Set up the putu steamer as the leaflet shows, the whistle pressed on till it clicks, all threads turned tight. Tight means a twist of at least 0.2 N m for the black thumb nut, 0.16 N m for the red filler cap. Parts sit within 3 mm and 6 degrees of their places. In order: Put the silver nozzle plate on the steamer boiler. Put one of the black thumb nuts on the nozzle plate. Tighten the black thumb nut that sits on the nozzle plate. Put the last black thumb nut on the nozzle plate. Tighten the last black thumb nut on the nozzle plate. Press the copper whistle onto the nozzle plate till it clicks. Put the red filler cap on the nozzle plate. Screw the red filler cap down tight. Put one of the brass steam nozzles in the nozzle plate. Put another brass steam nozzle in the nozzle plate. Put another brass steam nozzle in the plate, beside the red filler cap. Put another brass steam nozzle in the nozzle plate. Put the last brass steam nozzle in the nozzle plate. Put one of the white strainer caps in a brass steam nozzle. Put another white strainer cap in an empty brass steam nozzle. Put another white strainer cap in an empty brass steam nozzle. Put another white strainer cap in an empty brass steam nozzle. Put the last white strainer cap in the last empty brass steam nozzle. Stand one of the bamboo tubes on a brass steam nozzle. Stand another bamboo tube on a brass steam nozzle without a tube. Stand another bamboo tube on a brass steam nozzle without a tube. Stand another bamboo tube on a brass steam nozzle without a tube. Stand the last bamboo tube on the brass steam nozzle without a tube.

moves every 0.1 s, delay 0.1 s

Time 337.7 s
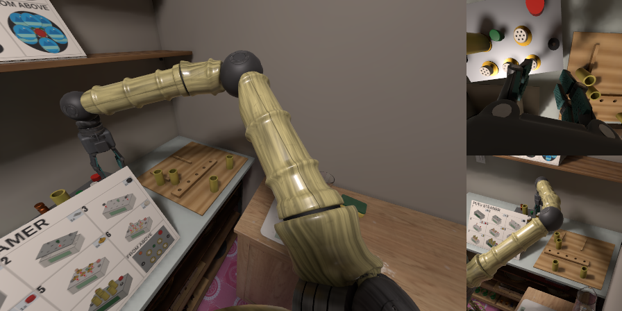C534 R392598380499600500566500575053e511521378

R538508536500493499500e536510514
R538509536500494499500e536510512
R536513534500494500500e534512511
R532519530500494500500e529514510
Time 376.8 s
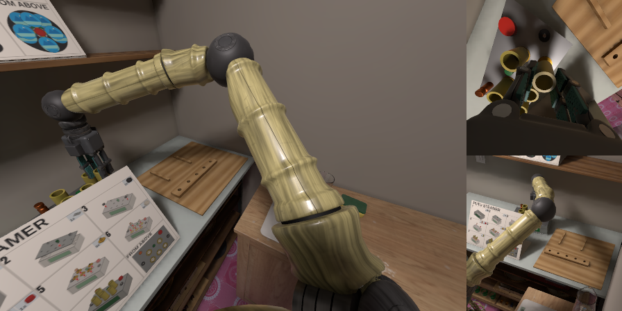C534 R383595369500600500600500495035e500511369

hold
hold
hold
R500500500501501500500
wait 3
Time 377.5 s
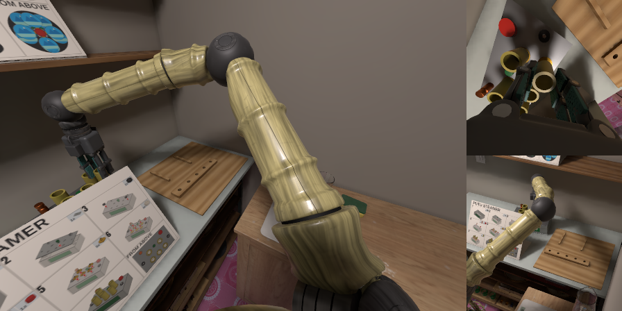C534 R383595370500600500600500495035e499511368

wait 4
R501501500
R501503500499500499500
R500504500
R500505500
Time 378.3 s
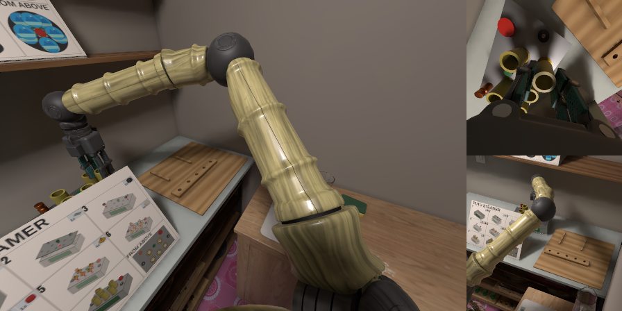C534 R383596370500600500600500495035e499512369

R500505499
R500504499
R500505500
R500505500
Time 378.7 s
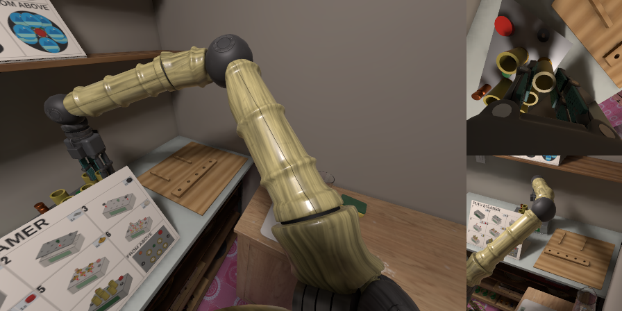C534 R383598370500600500600500495035e499512369

R500505500
R500505499e501505503
R500505499
R500505500
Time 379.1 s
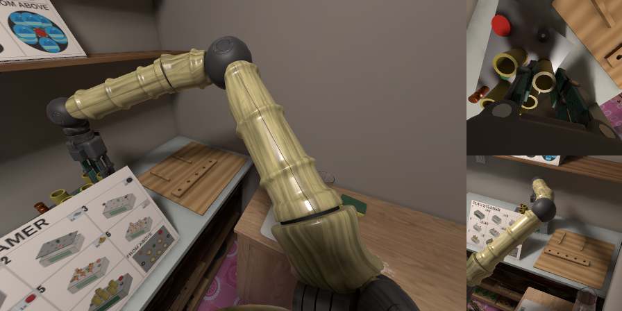C534 R383601370500600500600499495035e499514370

R500504500
R500504499
R500503500
hold
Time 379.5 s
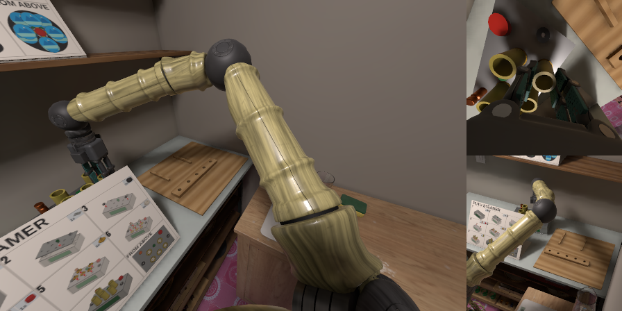C534 R383602370501600500600499495035e498514370

hold
R500500500
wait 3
R500500500500500500510
hold
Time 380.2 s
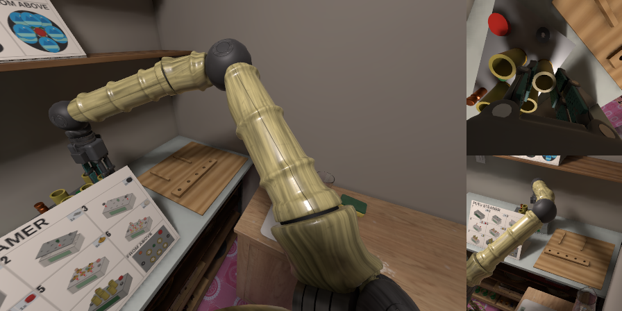C534 R383602370500600500600500495035e498514370

hold
hold
hold
hold
R499494499
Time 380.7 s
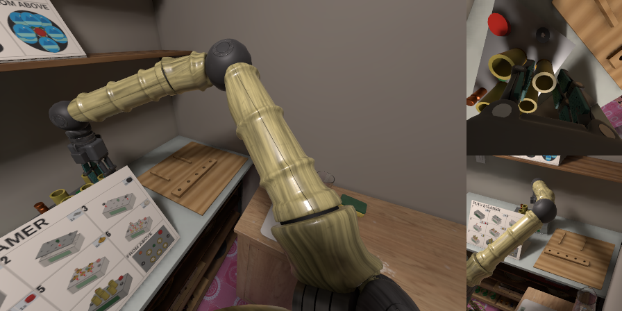C534 R383602370500600499600500495045e498514370

R499489499
R500484500
R501482501500498500517
R505481506500491500500e509499503
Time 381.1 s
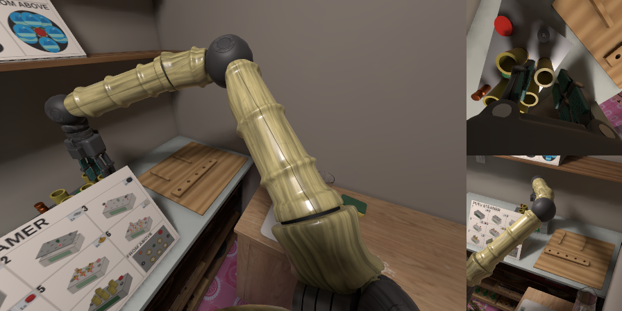C534 R383596370500600499600500496047e499511368

R510483512500483500500e514504509
R515491519500473500500e518510513
R518500523500466500500e520515516
R518504523500463500500e520517517
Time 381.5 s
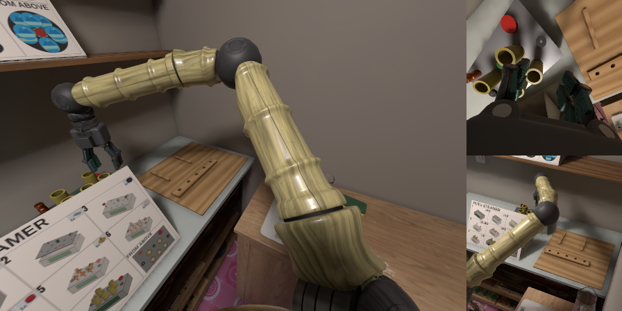C534 R389592377500600500594500534062e507515374

R518504523500462501500e520517516
R518505522500462501500e520517515
R518508522500464500500e519518514
R515512518500473500500e514516512
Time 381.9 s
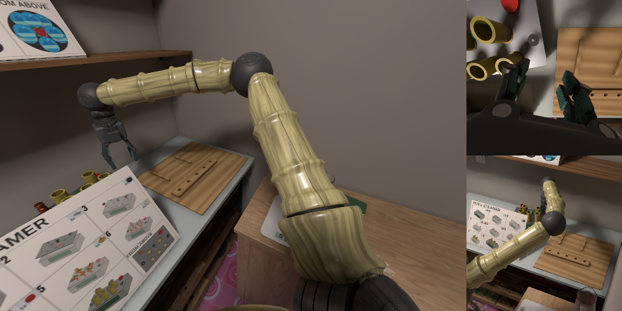C534 R397594388500600500561500579062e516523381

R511515513500482500500e510513509
R505510506501491500500e505507504
hold
hold
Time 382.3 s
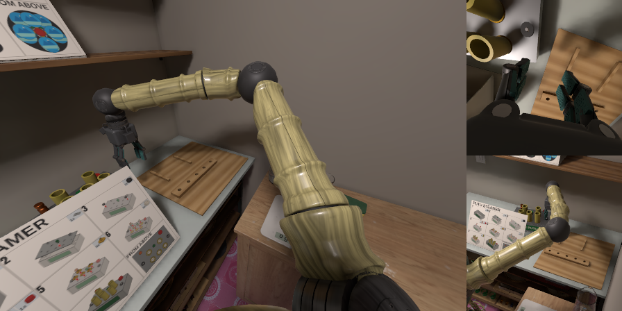C534 R400599391500600500547500588062e519527383

R500499500
hold
hold
hold
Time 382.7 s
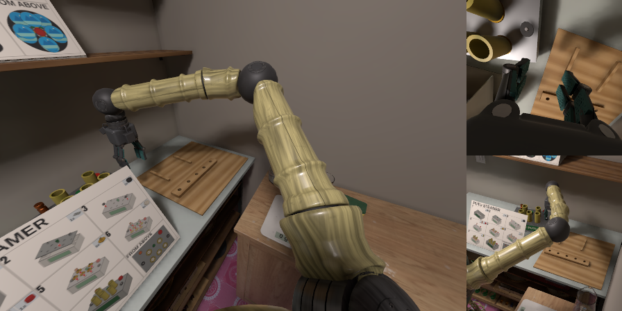C534 R400598391500600500547500588062e519526383

R509497511
R519495523
R527493531e524504506
R528493533e525505506
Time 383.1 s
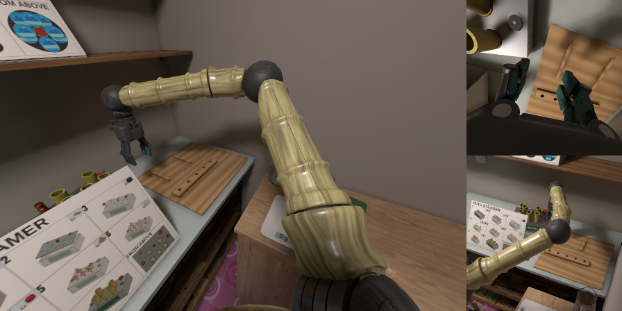C534 R406597398500600500547500588062e522526384

R524494529e521503504
R518495522e515502503
R510497512
hold
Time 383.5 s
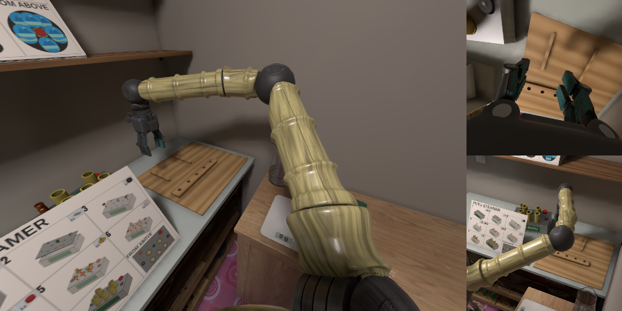C534 R416595410500600500547500588062e532528386

hold
hold
hold
hold
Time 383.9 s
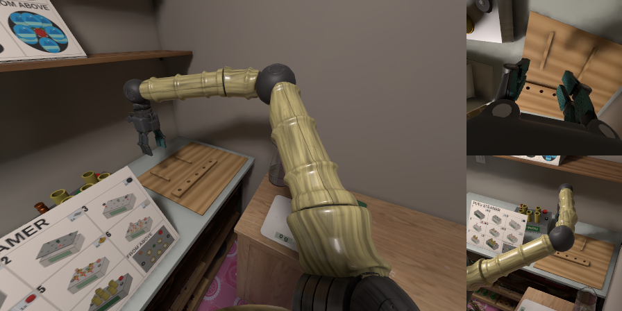C534 R416595410500600500547500588062e533528386

hold
hold
hold
hold
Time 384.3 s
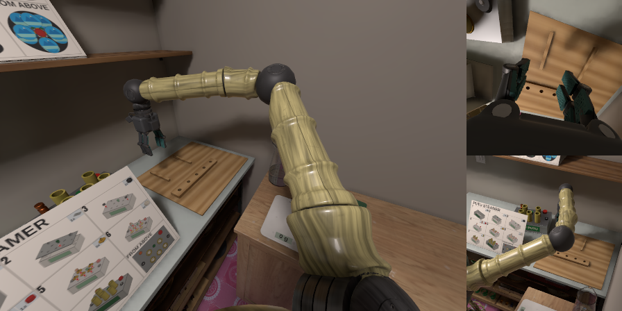C534 R416595410500600500547500588062e533528386

hold
hold
hold
hold
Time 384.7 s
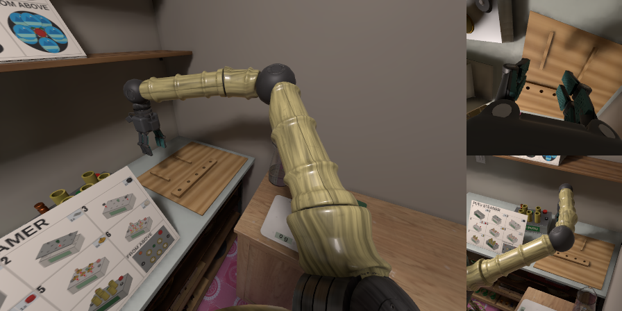C534 R416595410500600500547500588062e533528386

done
